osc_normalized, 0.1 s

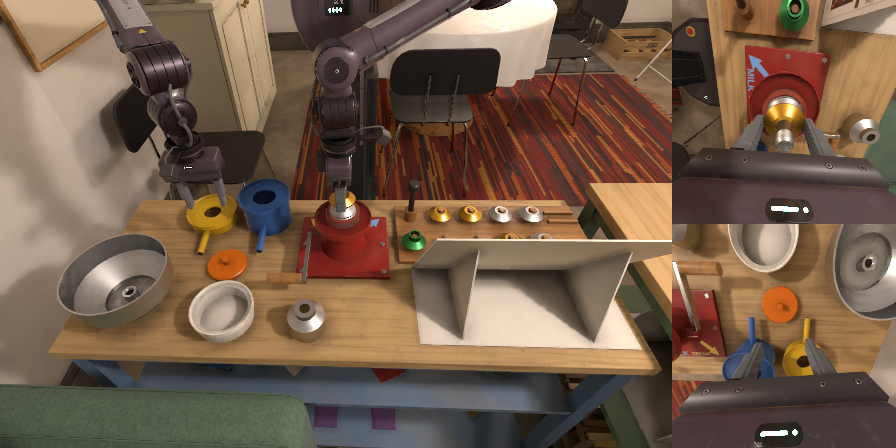R 462 -335 168, 0 0 -100, 6 -100 0, 60. L 447 -44 155, 0 1 -100, 100 -5 0, 57. Base. Camera 1072 -38 691, -71 -2 -70, 1 100 -4

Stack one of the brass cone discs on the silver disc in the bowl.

[0.000, 0.000, 0.000, 0.000, 0.000, 0.000, -0.09, 0.000, -0.002, -0.032, 0.000, 0.000, 0.000, 0.01, 0.000, 0.000, 0.000]
